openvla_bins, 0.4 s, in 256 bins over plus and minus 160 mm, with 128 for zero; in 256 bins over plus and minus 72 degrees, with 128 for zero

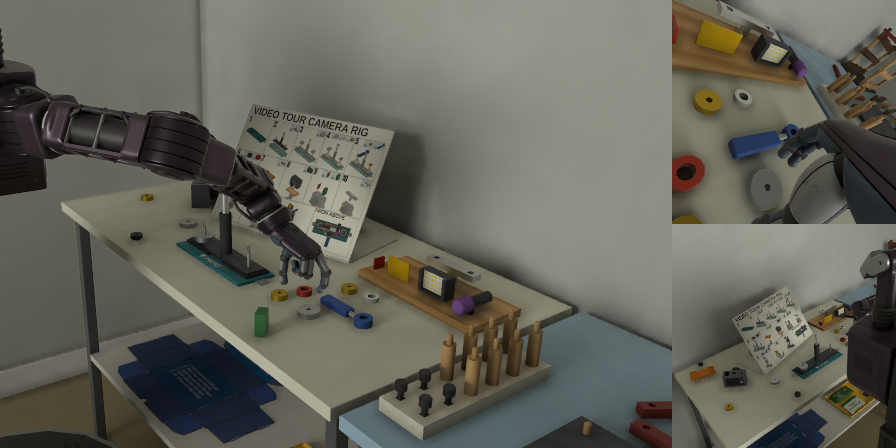R -62 108 1388, -4 94 34, 95 14 -28, 59, tips 13 3 105, 20 75 105, 5 76 105, -8 33 55, -18 33 50. Base. Camera 636, 3 -94 -34

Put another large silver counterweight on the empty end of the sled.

134 140 122 127 132 129 187 128 128 128 128 128 128 128 128 128 128 128 128 128 128 128 128 128 128
